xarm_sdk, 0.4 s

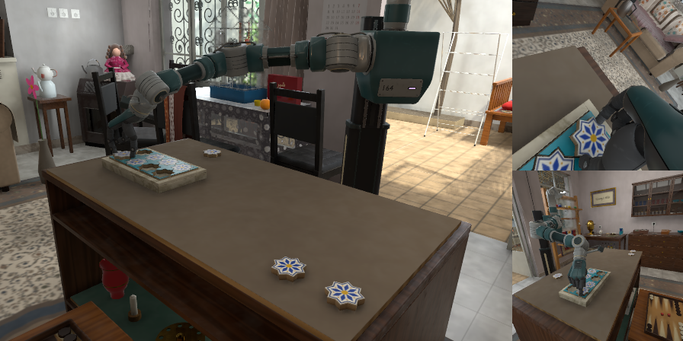R 176 -827 880, 0 0 -100, -37 -93 0, 29, tips 15 16 124, 15 76 126, 7 45 63, -10 42 56, -22 41 51. Base. Camera 1310 -495 1229, -94 5 -33, 5 100 3
arm.set_servo_cartesian([175.8, -827.4, 880.3, 180.0, 0.1, -21.9])
arm.set_gripper_position(261)
arm.move_thumb(15.0, 15.7, 124.5)
arm.move_index(14.6, 75.6, 125.6)
arm.move_middle(6.5, 44.8, 62.6)
arm.move_ring(-10.4, 42.0, 56.1)
arm.move_little(-21.7, 41.4, 51.1)
base.move(0.0, 0.0, 0.0)

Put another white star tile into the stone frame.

arm.set_servo_cartesian([174.7, -827.1, 881.3, 179.9, 0.1, -21.9])
arm.set_gripper_position(283)
arm.move_thumb(14.9, 13.5, 124.6)
arm.move_index(14.3, 78.0, 125.9)
arm.move_middle(6.6, 44.8, 62.5)
arm.move_ring(-10.4, 42.1, 56.1)
arm.move_little(-21.0, 40.5, 51.7)
base.move(-0.1, -0.2, 0.0)
